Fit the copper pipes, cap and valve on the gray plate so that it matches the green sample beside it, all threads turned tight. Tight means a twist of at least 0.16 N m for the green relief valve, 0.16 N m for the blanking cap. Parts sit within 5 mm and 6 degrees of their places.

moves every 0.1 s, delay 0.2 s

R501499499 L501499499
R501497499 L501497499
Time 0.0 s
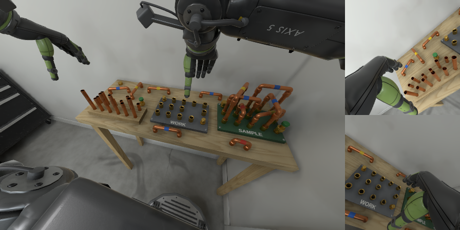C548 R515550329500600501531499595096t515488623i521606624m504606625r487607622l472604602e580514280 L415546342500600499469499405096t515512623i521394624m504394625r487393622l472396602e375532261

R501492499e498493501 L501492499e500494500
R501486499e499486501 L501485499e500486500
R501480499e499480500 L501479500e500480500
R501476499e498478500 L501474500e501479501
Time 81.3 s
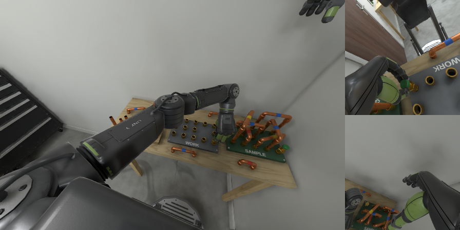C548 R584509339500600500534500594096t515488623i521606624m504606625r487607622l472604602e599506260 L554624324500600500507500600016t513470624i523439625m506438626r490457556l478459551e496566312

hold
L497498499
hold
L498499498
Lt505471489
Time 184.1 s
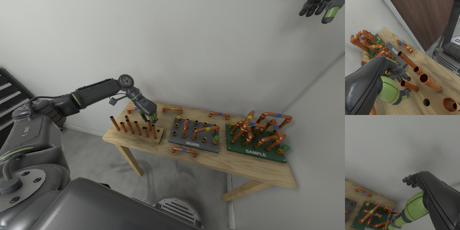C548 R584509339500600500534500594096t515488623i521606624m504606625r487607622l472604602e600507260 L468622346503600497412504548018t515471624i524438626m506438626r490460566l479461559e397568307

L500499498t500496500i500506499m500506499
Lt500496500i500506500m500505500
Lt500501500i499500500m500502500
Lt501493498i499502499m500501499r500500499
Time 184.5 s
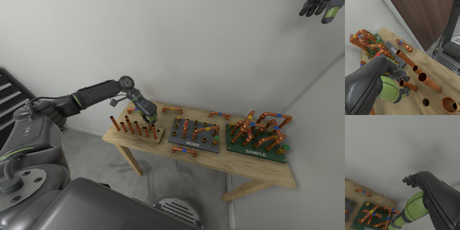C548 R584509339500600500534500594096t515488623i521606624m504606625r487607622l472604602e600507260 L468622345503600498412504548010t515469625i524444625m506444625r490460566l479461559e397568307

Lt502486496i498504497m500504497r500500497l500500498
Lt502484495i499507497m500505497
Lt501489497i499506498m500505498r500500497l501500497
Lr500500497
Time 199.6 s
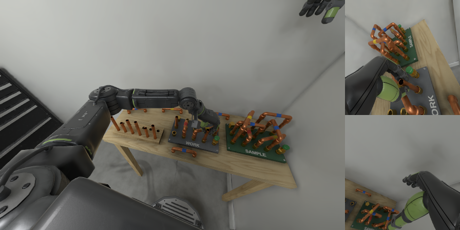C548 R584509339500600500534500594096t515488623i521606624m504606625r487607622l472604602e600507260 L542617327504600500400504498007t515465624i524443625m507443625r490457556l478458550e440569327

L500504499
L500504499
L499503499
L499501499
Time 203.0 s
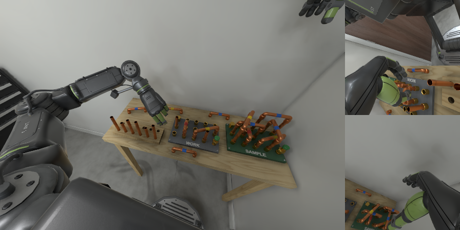C548 R584509339500600500534500594096t515488623i521606624m504606625r487607622l472604602e600507260 L485599332536592512458505591031t515476624i524431625m506431625r490460566l479460560e399564310

L470514503502517495500
L473522502502516495500
L477528502501513496500
L486526501500509498500
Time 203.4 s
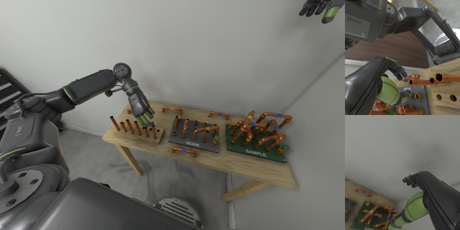C548 R584509339500600500534500594096t515488623i521606624m504606625r487607622l472604602e600506260 L472603333546588503484505599031t515476624i524431625m506431625r490460566l479460560e396565306

L495520500
L499510499
L501502498
hold
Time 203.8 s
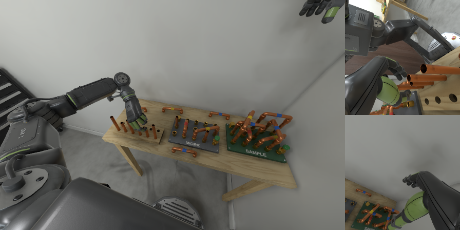C548 R584509340500600500534500594096t515488623i521606624m504606625r487607622l472604602e600506260 L465615334550586497498505600031t515476624i524431625m506431625r490460566l479460560e395569305

hold
hold
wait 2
L502499499
hold
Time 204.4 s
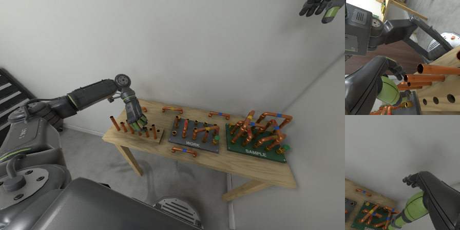C548 R584509339500600500534500594096t515488623i521606624m504606625r487607622l472604602e600506260 L465615334550586497498505600031t515476624i524431625m506431625r490460566l479460560e395569305

hold
hold
L500507498t500496500i500504500m500504500
L500515498
L501515498501501500500t500496500i500504500m500504500
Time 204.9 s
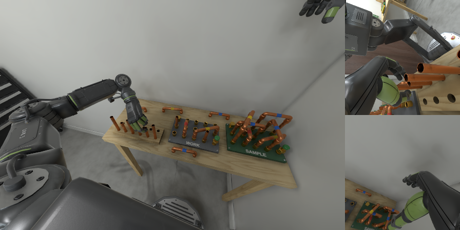C548 R584509339500600500534500594096t515488623i521606624m504606625r487607622l472604602e600506260 L465615334550586497498505600031t515476624i524431625m506431625r490460566l479460560e396569305

L501511498t500497500i500504500m500504500
L500505498t500497500i500504500m500504500
L500501499t500497500i500504500m500504500
Lt500497500i500504500m500504500
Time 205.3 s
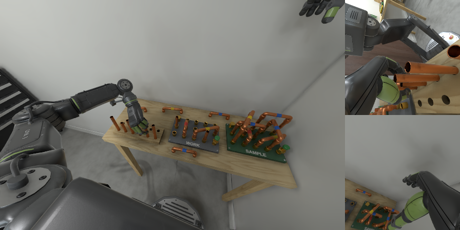C548 R584509340500600500534500594096t515488623i521606624m504606625r487607622l472604602e600506260 L465622334550586497498504600021t515472624i524436625m506436625r490460566l479460560e396571305

Lt500497500i500504500m500504500
Lt500496500i500505500m500504500
Lt500501500i500503500m500504500
Li500499500m500504500
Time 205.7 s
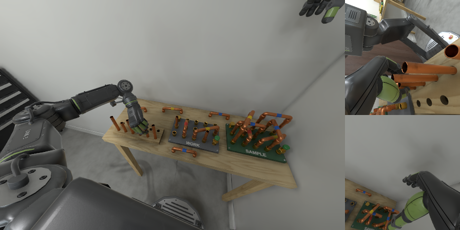C548 R584509339500600500534500594096t515488623i521606624m504606625r487607622l472604602e600506260 L465622334550586497498504600013t515468624i524440625m506441625r490460566l479460560e396571305

Lm500505500
Lt500497500i500502500m499500500
Lt500492498i499505499m500501499r500500499l500500499
Lt500490497i499506498m500502498r500500497l500500497
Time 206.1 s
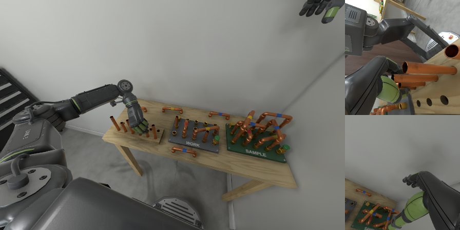C548 R584509340500600500534500594096t515488623i521606624m504606625r487607622l472604602e600506260 L465622334550587497498504600012t515470624i524441626m507445625r490460566l479460560e396571305

Lm500504498
L501496499t501490497i499506498m499505497r500500497l501500497
L501485498t501489497r500500497e499493501
L501472498t501488497i498507498r500500497l501499498e499490502
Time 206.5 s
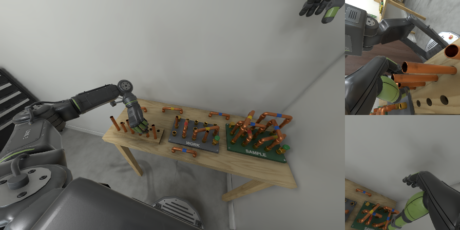C548 R584509340500600500534500594096t515488623i521606624m504606625r487607622l472604602e600506260 L465622334550587497498504600009t515468624i524443625m506445625r490460563l479460557e396571305

L500459499r500500497l500500498e498486502
L500451499r500500497l500500498
L502447499500499500500t502487496i498509497m500505498l500500498
L505446499499497500500t502486495i498510496m500506497r500499498l500499498
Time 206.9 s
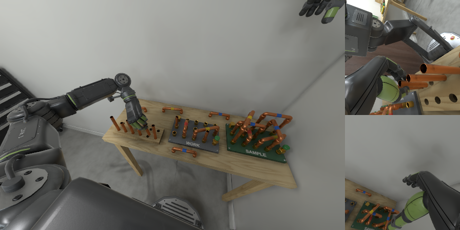C548 R584509339500600500534500594096t515488623i521606624m504606625r487607622l472604602e600506260 L465612334550587498498504600008t515466624i524442626m506445624r490460560l479460554e395567305

L511447499499494500500t502485495
L518451500500491501500i498511496m500507497r500499499l500499499
L526460501500487501500r499499499l500499499e510488510
L531470502500483501500e509488509
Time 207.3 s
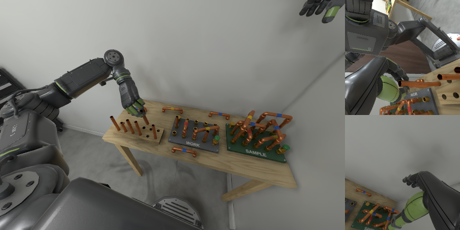C548 R584509340500600500534500594096t515488623i521606624m504606625r487607622l472604602e600506260 L468586334550587501492504600007t515466624i524442626m506446624r490459558l478459552e397560308

L533481502499482501500
L533489502499482501500m500506497r500498499
L533496503500482501500
L533502503500482501500
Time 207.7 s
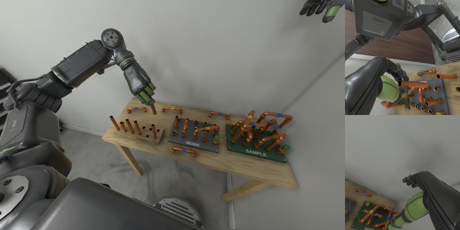C548 R584508339500600500534500594096t515488623i521606624m504606625r487607622l472604602e600506260 L482574336546588512467504594007t515466624i524443626m506446624r490459557l478458551e401556312

L534505503500482501500
L534508503499482501500
L533512503499482501500e511500507
L533515503500482501500e511498507
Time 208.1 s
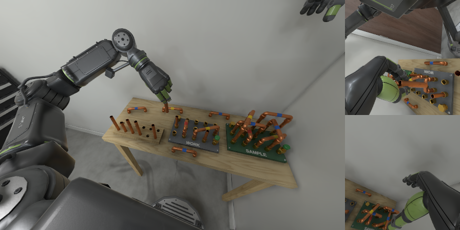C548 R584508339500600500534500594096t515488623i521606624m504606625r487607622l472604602e600506260 L494575339540589522446504584007t515466624i524443626m506446624r490457556l478458551e405556315

L533518503500482501500e514502508
L533521503499481501500e516504509
L534523503499481500500
L533526503499482500500
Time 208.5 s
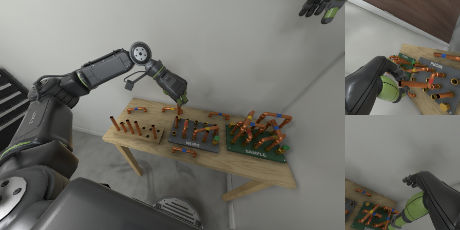C548 R584509339500600500534500594096t515488623i521606624m504606625r487607622l472604602e601507260 L508583341530591530425503566007t515466624i524443626m506446624r490457556l478458551e410557318

L533530503499482501500
L532534504499482501500
L528537504500485500500
L522537502500488500500
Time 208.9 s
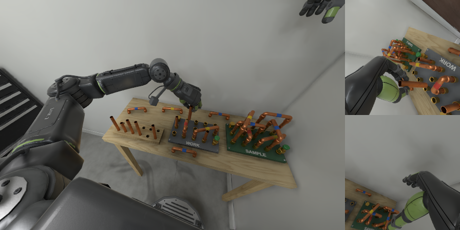C548 R584509339500600500534500594096t515488623i521606624m504606625r487607622l472604602e600506260 L523594343519592535409503542007t515466624i524443626m506446624r490457556l478458551e420558323

L513530501500492500500
L505521500
L500511499501499500500t501487496i498510496m499504498
L499503499t501490497i498509497m500503499
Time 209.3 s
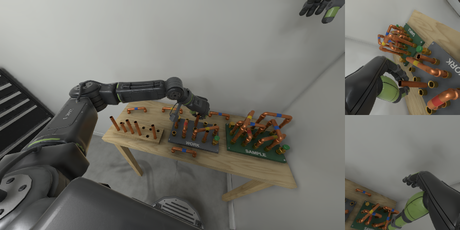C548 R584509339500600500534500594096t515488623i521606624m504606625r487607622l472604602e600506260 L532609344512592537403503525007t515466624i524443626m506446624r490457556l478458551e428564325

Lm500503499
hold
hold
hold
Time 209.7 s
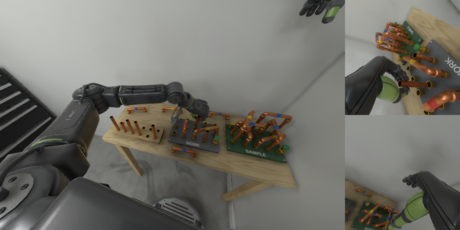C548 R584509339500600500534500594096t515488623i521606624m504606625r487607622l472604602e600506260 L533612345512592537403503524008t515467624i524443626m506446625r490457556l478458551e429566325

L499499499
L498500499
hold
hold
hold
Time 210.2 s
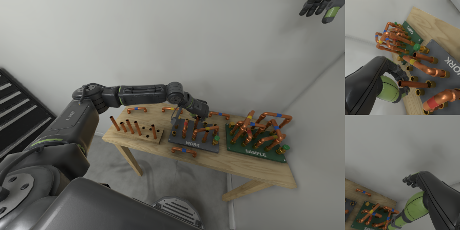C548 R584509339500600500534500594096t515488623i521606624m504606625r487607622l472604602e600506260 L532612345512592537403503524008t515467624i524443626m506445625r490457556l478458551e429566325

L499499498499500499500
L499500497498500498500
L498502497498500498500
L498503498
L499504498
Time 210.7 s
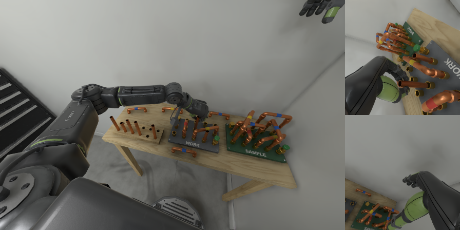C548 R584509339500600500534500594096t515488623i521606624m504606625r487607622l472604602e600506260 L532613344514593535403506524008t515467624i524443626m506445625r490457556l478458551e428567325

L500504499e500500500
L500504499e503498501
L500504499e501502500
L500505499e502503500
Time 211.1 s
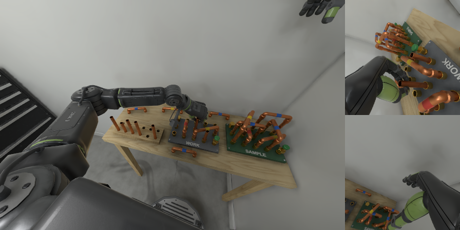C548 R584509339500600500534500594096t515488623i521606624m504606625r487607622l472604602e600507260 L532615344514593535403506524008t515467624i524443626m506445625r490457556l478458551e427568324

L500505499
L500504499
L499504498
L499504499
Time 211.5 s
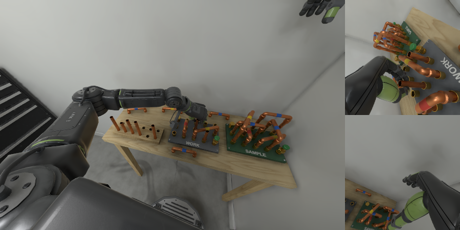C548 R584509339500600500534500594096t515488623i521606624m504606625r487607622l472604602e600506260 L532618344514593535403506524008t515467624i524443626m506445625r490457556l478458551e428568324

L499505499
L500504499
hold
hold
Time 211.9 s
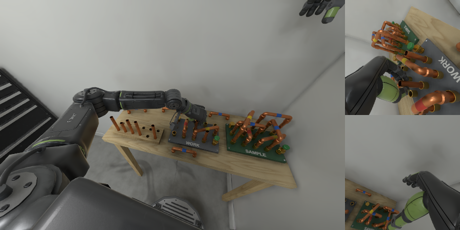C548 R584509339500600500534500594096t515488623i521606624m504606625r487607622l472604602e600506260 L532620344514593535403506524008t515467624i524443626m506445625r490457556l478458551e428569324

hold
L499499499t501495499i499505498m500502499
Lt499500500i500501500m500501500
Lt500502500i500498500m500498500
L500497499t500504500i500495500m500495500
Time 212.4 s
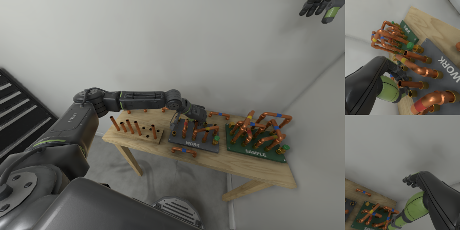C548 R584509339500600500534500594096t515488623i521606624m504606625r487607622l472604602e600506260 L532620344514593535403506524008t514467624i524443626m506445625r490457556l478458551e428570324

L499488499t500510500i501487500m500485500r500501502l500501501
L497477499t501509500i500489499r500500504l500500503
L492472498499501500500t501503500i500494499r500501504l500501503
L485471495497502501500i499499500m500498500r500502506l501502506
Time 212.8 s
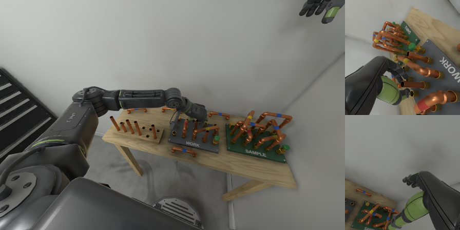C548 R584509339500600500534500594096t515488623i521606624m504606625r487607622l472604602e600507260 L532617344514593535403506524025t514475624i524434626m506435625r490458557l478459552e428569324

L472475493495504502500r500502505
L461480492493506503500r500501504l500500503
L454486491491506503500r500500502l500500502
L452489490491506504500r500500502
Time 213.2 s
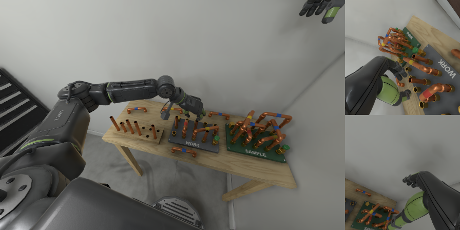C548 R584509339500600500534500594096t515488623i521606624m504606625r487607622l472604602e600506260 L520605341513595528404505529030t515476624i523430626m506431625r490460564l478461558e417562322

L451493489491507504500
L452496489490507504500
L452499490490507505500e475495483
L453501490491507506500
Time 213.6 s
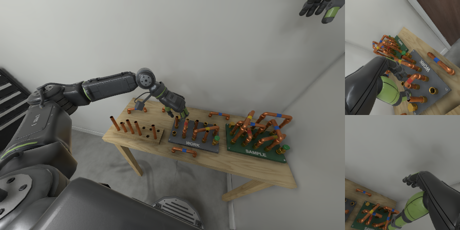C548 R584509339500600500534500594096t515488623i521606624m504606625r487607622l472604602e600507260 L502602337511598515407505537030t515476624i523431626m506431625r490460566l478461559e407561316

L457504490492507505500
L463507491493506504500
L474509494495504504500
L485510497497502503500
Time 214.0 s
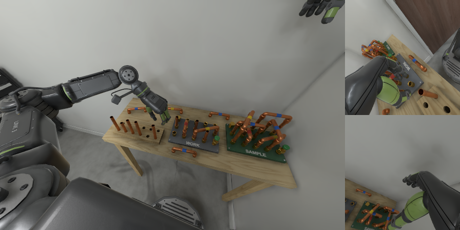C548 R584509339500600500534500594096t515488623i521606624m504606625r487607622l472604602e601507260 L480603332505600501411504546030t515476624i523431626m506431625r490460566l478461559e395560306

L493506498
hold
hold
hold
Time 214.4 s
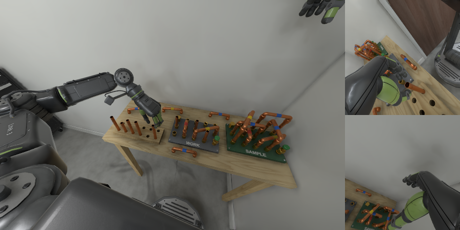C548 R584509340500600500534500594096t515488623i521606624m504606625r487607622l472604602e600507260 L476606331503600498412504548030t515476624i523431626m506431625r490460566l478461559e393560305

hold
hold
L502499498
hold
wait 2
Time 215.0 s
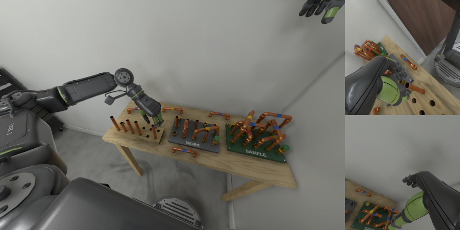C548 R584509340500600500534500594096t515488623i521606624m504606625r487607622l472604602e600507260 L476606331503600498412503548030t515476624i523431626m506431625r490460566l478461559e393560305

L501508499499500500500t500495500i500506500m500504500
L501517500
L501517499i500506500m500504500
L501512499t500496500i500506500m500504500
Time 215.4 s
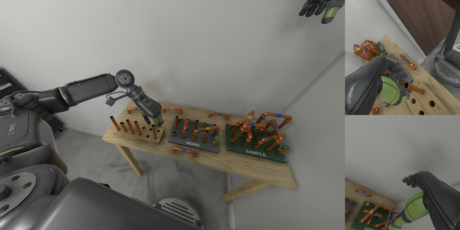C548 R584509340500600500534500594096t515488623i521606624m504606625r487607622l472604602e600507260 L476609331503600497412504548025t515473624i523434626m506433625r490460566l478461559e394561305

L500506498i500506500m500504500
L500501499t500496500i500506499m500505500
Lt500496500i500506499m500505500
Lt500496500i500506500m500505500
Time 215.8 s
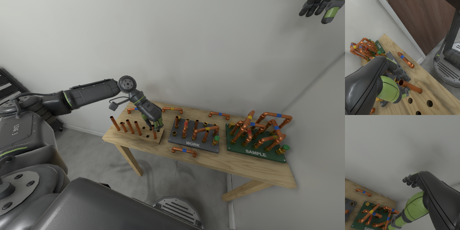C548 R584509340500600500534500594096t515488623i521606624m504606625r487607622l472604602e600507260 L477614331503600497412504548014t515469624i524441626m506438625r490460566l478461559e394563305

Lt500501500i499500500m500505500
Lt500498499i500502499m500500499
Lt501490497i499504498m500502498r500500499l501500499
Lt502483495i499507498m500504498r500500497l501500497
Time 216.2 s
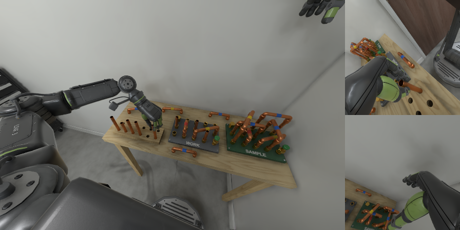C548 R584509340500600500534500594096t515488623i521606624m504606625r487607622l472604602e600507260 L477614331503600497412504548010t515469625i524444626m506443625r490460566l478461559e394563305

Lt501486496
Lt501488497m499506498r500500497l501500497
Li498507497r500500497
Lr500500497l500500498
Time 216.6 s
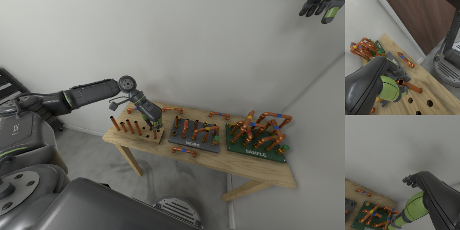C548 R584509340500600500534500594096t515488623i521606624m504606625r487607622l472604602e600507260 L477614331503600497412504548008t515466624i524444626m507442625r490460563l479461557e394563305

L500497499r500500497l500500498
L500488498
L502478499t502488496m500505498r500499497l500499498
L509475501
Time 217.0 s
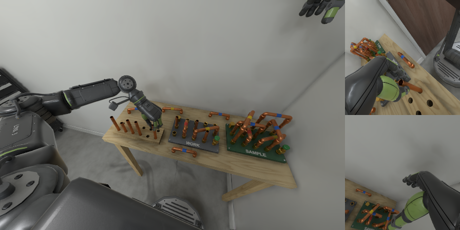C548 R584509340500600500534500594096t515488623i521606624m504606625r487607622l472604602e600507260 L477612331503600497412504548007t515466624i524444625m506443625r490460560l479461554e394562305

L520477503e515492515
L533482506500501500500r500499498l500499499
L543488509t502486495i498508497m500506497
L545494509t502484495i498509497m500507497r499499499l500499499
